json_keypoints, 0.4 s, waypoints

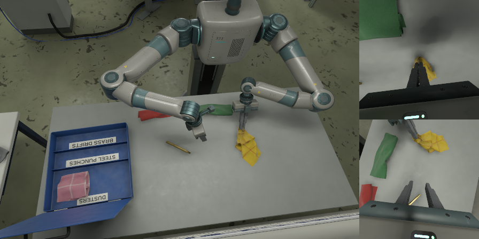R 533 -178 1044, 2 32 -95, 99 12 6, 43. L 457 80 917, 49 1 -87, -1 100 1, 3. Base. Camera 939 -376 2045, -45 8 -89, 12 99 4
{"right": {"points": [530.6, -216.3, 1157.8, 501.8, -181.5, 1042.2, 564.1, -173.9, 1046.1]}, "left": {"points": [397.9, 78.8, 1021.8, 457.0, 91.4, 917.5, 457.1, 68.5, 917.4]}, "base": [0.0, 0.0, 0.000]}

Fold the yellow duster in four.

{"right": {"points": [536.8, -194.8, 1135.0, 516.5, -149.0, 1022.2, 568.6, -128.1, 1036.1]}, "left": {"points": [397.9, 78.9, 1021.8, 456.9, 93.1, 917.5, 457.1, 66.8, 917.3]}, "base": [0.0, 0.4, 0.000]}
